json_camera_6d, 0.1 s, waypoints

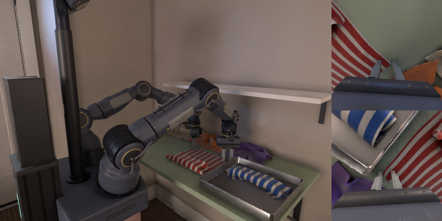R 311 248 1062, 1 98 22, -100 -1 7, 24. L 165 211 1232, 1 98 21, 7 -21 97, 31. Base. Camera 489, -1 -98 -22
{"right": {"position": [0.311, 0.248, 1.062], "rotation": [-0.067, 0.220, -0.973, -0.998, -0.008, 0.067], "gripper": 0.024}, "left": {"position": [0.165, 0.211, 1.232], "rotation": [-0.998, -0.007, 0.068, 0.068, -0.215, 0.974], "gripper": 0.031}, "base": [0.000, 0.000, 0.000]}

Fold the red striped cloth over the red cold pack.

{"right": {"position": [0.309, 0.250, 1.062], "rotation": [-0.068, 0.214, -0.974, -0.998, -0.011, 0.067], "gripper": 0.015}, "left": {"position": [0.165, 0.214, 1.229], "rotation": [-0.998, -0.018, 0.068, 0.070, -0.221, 0.973], "gripper": 0.020}, "base": [0.000, 0.001, 0.000]}
